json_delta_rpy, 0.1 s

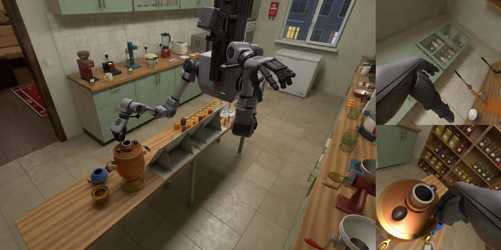R 589 -320 334, 1 1 -100, 99 16 1, 0, tips 15 41 124, 21 51 125, 5 48 124, -12 41 61, -27 38 55. L 511 433 867, 27 67 -69, -50 -51 -69, 96, tips 15 12 123, 26 -105 124, 5 -106 125, -16 -106 122, -40 -102 103. Base. Camera 1112 594 1117, -66 -51 -55, -63 77 4

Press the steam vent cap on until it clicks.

{"right": {"position": {"x": -0.4, "y": 0.3, "z": 1.6}, "rotation": {"roll": -0.2, "pitch": 0.2, "yaw": 0.0}, "thumb": {"thumb_x": 0.5, "thumb_y": 1.3, "thumb_z": 0.0}, "index": {"index_x": -1.0, "index_y": -1.1, "index_z": -0.4}, "middle": {"middle_x": 0.0, "middle_y": -1.3, "middle_z": -0.7}}}
